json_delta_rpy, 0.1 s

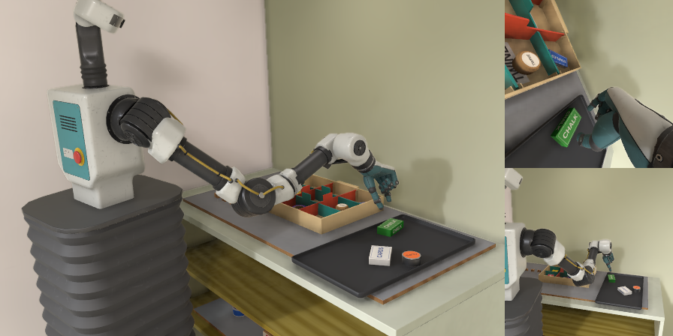R 593 -502 105, 7 -36 -93, 99 17 1, 31, tips 15 15 124, 15 79 126, 6 43 74, -10 41 66, -21 40 59. Base. Camera -748 -1301 689, 68 68 -29, 69 -72 -6

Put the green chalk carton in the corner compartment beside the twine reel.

{"arm": {"position": {"x": -0.3, "y": -4.3, "z": 0.0}, "rotation": {"roll": 0.5, "pitch": 0.2, "yaw": -1.3}}}
